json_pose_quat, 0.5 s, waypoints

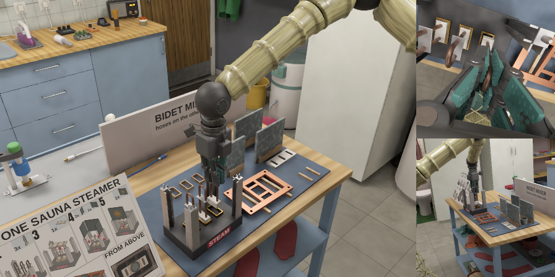R 692 87 182, 0 -1 -100, -12 -99 1, 5. Camera 221 668 788, 54 -64 -54, -77 -64 -2
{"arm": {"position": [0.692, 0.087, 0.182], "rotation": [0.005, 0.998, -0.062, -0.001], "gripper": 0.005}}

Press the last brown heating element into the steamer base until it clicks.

{"arm": {"position": [0.691, 0.087, 0.158], "rotation": [0.002, 0.998, -0.062, -0.004], "gripper": 0.000}}
